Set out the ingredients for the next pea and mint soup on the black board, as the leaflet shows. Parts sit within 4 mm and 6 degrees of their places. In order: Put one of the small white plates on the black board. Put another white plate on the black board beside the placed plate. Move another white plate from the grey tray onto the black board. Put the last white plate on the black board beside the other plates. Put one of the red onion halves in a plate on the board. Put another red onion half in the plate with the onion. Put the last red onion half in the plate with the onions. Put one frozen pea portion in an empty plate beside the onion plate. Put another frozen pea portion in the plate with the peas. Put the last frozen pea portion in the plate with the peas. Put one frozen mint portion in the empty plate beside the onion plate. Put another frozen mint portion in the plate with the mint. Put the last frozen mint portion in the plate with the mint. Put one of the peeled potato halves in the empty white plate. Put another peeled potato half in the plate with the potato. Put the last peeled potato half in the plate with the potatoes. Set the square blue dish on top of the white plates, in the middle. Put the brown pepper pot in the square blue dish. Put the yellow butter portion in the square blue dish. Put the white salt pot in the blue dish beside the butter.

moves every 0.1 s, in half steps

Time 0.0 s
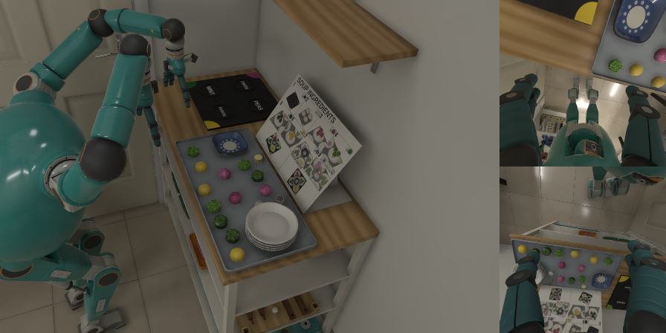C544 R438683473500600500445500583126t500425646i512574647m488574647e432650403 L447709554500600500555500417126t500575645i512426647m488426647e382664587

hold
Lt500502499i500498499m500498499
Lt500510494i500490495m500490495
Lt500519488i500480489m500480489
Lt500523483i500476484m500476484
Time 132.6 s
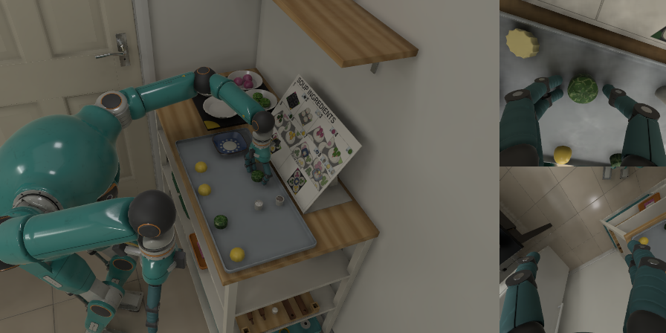C544 R469683347500600500516500599126t500425646i512574647m488574647e400654352 L522755502500600500556500417059t500539645i512462647m488462647e472697558

Lt500496500i500504500m500504500
Lt500488500i500512500m500512500
Lt500488500i500512500m500512500
Lt500492500i500507500m500507500
Lt500496499i500503499m500504499
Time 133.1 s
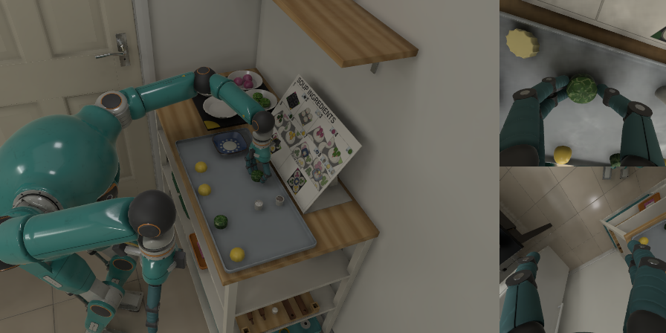C544 R469683347500600500516500599126t500425646i512574647m488574647e400654352 L522755502500600500556500417039t500528646i512473647m488472647e472697558

Lt500493498i500505498m500506498
L500494500i500505499
L500472500
L499446502
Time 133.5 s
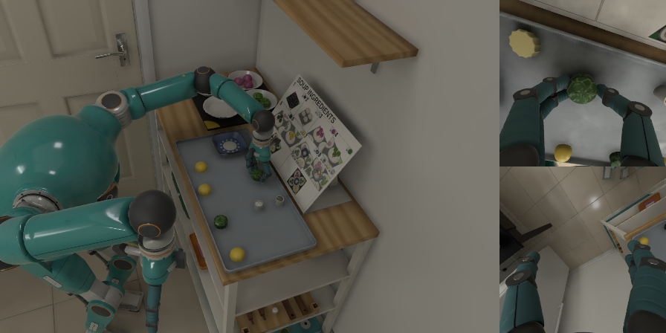C544 R469683347500600500516500599126t500425646i512574647m488574647e400654352 L522753502500600500556500417037t500527645i512474646m488473646e472696558

L494424517
L487418538
L478436566
L470464589
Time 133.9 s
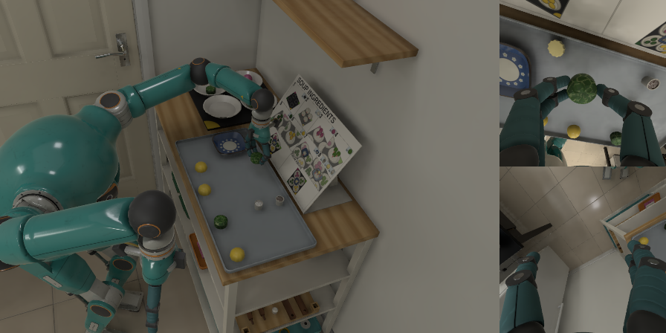C544 R469683347500600500516500599126t500425646i512574647m488574647e400654352 L520737510501600500556499417036t500527645i512474646m488473646e468690563

L466486602
L466496602e437490569
L465500604e432490566
L464500602
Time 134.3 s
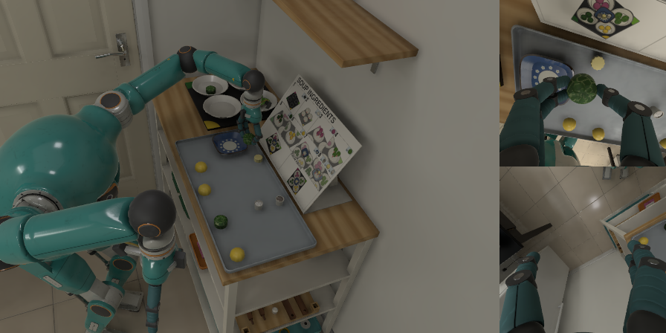C544 R469683347500600500516500599126t500425646i512574647m488574647e400654352 L513735532501600500556499417036t500527645i512474646m488473646e454688578

L463500604
L465500604
L465500604
L466498602
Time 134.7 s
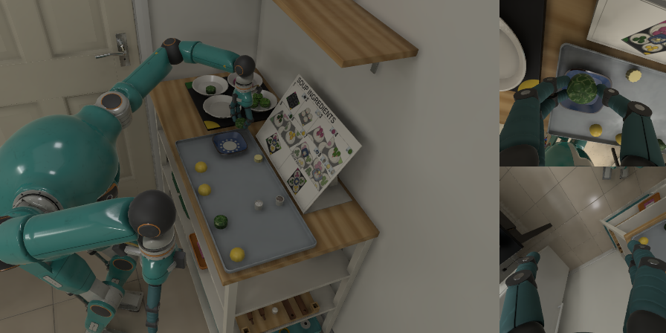C544 R469683347500600500516500599126t500425646i512574647m488574647e400654352 L505735554501600500556499417036t500527645i512474646m488473646e439687589

L466498602501500503500
L465500604
L465500604
L463500604
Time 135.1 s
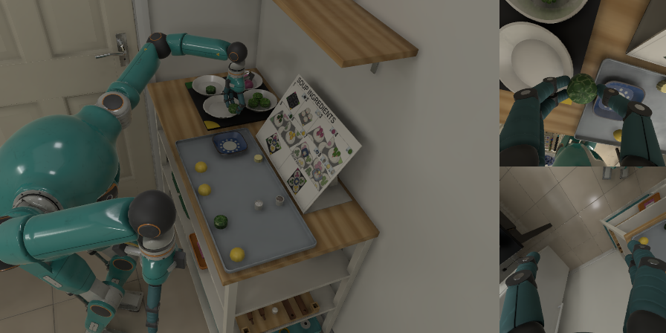C544 R469683347500600500516500599126t500425646i512574647m488574647e400654352 L498735577500600500556500417036t500527645i512474646m488473646e426685594

L464500602
L466500602
L465500604e466500508
L463500604e470504507
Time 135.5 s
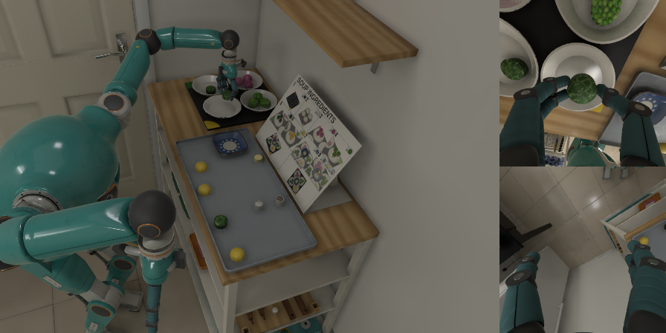C544 R469683347500600500516500599126t500425646i512574647m488574647e400654352 L492735596500600500556500417036t500527645i512474646m488473646e417684597

L463500604
L465500604
L466500602
L465504598
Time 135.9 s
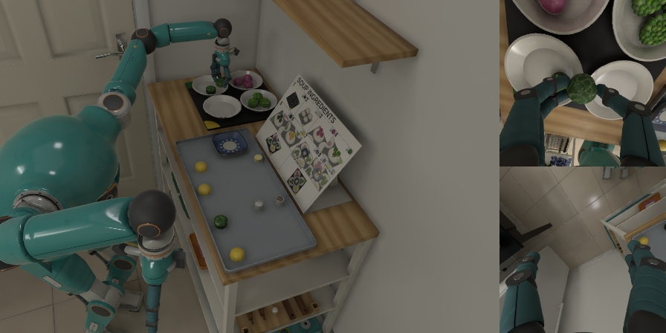C544 R469683347500600500516500599126t500425646i512574647m488574647e400654352 L484735621500600499556499417036t500527645i512474646m488473646e413684597

L468512588
L473520575501500503500
L484530547
L494534523
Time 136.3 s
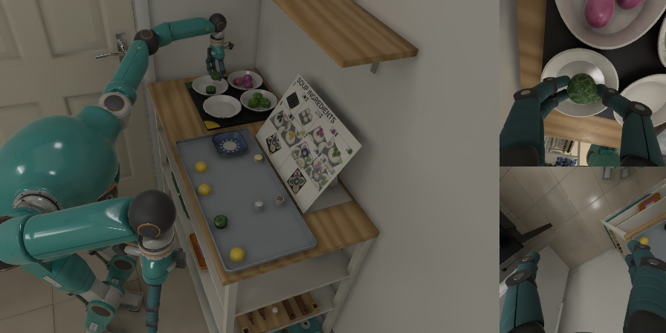C544 R469683347500600500516500599126t500425646i512574647m488574647e400654352 L478739636499600499556500417036t500527645i512474646m488473646e416685597

L498522506
L499508502
hold
hold
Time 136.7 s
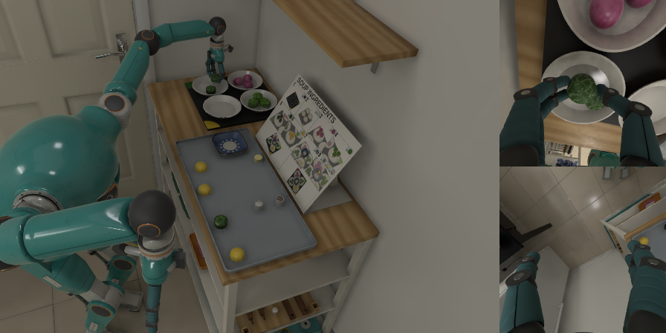C544 R469683347500600500516500599126t500425646i512574647m488574647e400654352 L478743638499600500556500417036t500527645i512474646m488473646e416685597

L503518497
L503534497
L503538499
L502530501
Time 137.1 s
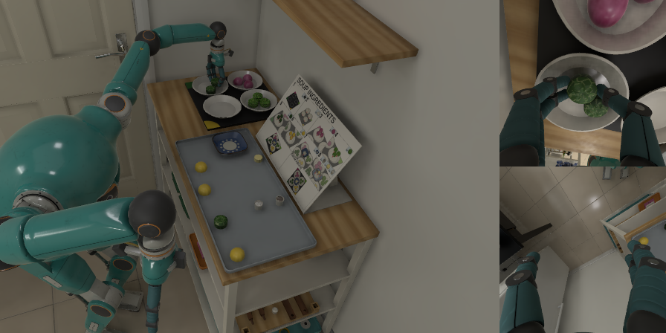C544 R469683347500600500516500599126t500425646i512574647m488574647e400654352 L479748638499600500556500417036t500527645i512474646m488473646e417686597

L500518500
hold
hold
Lt500495499m500504499
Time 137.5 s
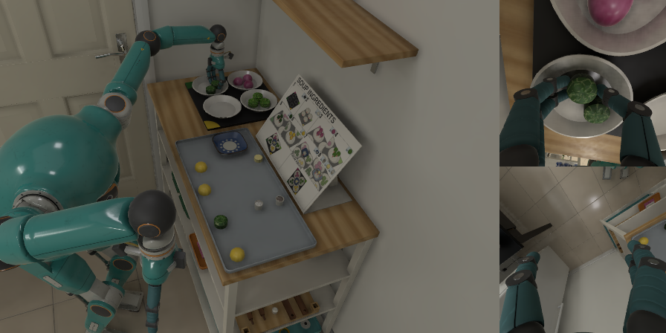C544 R469683347500600500516500599126t500425646i512574647m488574647e400654352 L479751638499600500556500417036t500527645i512474646m488473646e417686597

Lt500498500i500501500m500501500
Lt500501500i500499500m500499500
Lt500502500i500498500m500498500
Lt500503500i500496500m500497500
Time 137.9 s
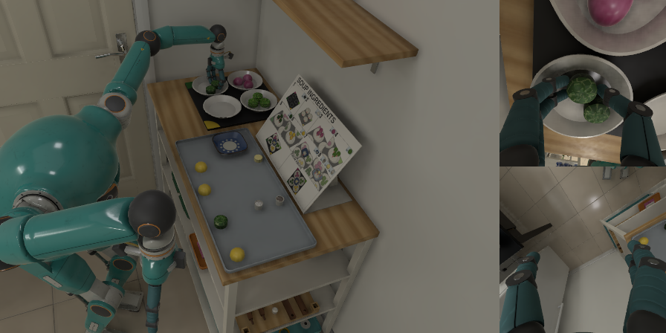C544 R469683347500600500516500599126t500425646i512574647m488574647e400654352 L479750638499600500556500417039t500529645i512473647m488472647e417686597

Lt500504500i500496500m500496500
Lt500503500m500497500
Li500498500
L500494500t500501500
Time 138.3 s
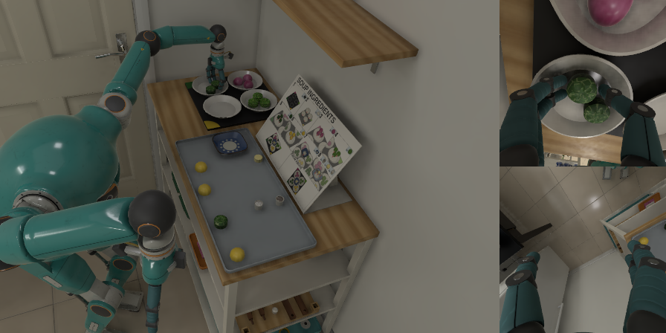C544 R469683347500600500516500599126t500425646i512574647m488574647e400654352 L479750638499600500556500417046t500532645i512469647m488469647e417686597

L501470498
L503446492t500501500
L503436465
L505438434500498500500e467494504
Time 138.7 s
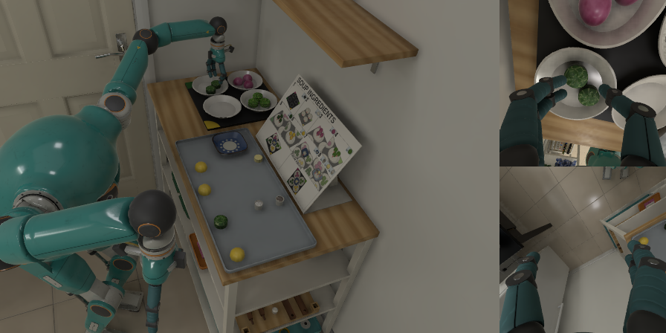C544 R469683347500600500516500599126t500425646i512574647m488574647e400654352 L479741635499600500556500417047t500533645i512469647m488468647e415684597

L508458408
L510482394498498499500
L510498387498498499500
L511500386
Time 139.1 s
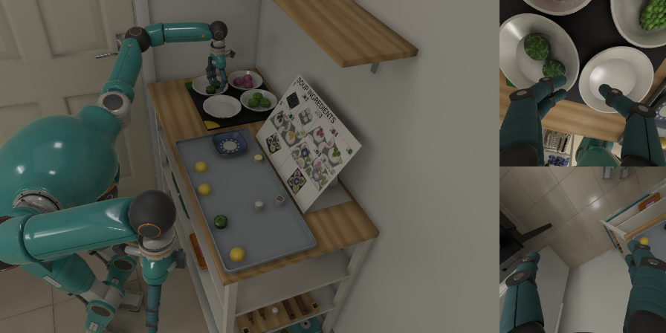C544 R469683347500600500516500599126t500425646i512574647m488574647e400654352 L481735610500600500557500418047t500533645i512469647m488468647e408683598

L510500387500498500500
L512500388
L513502386498498499500e517504499
L511502386e525510500
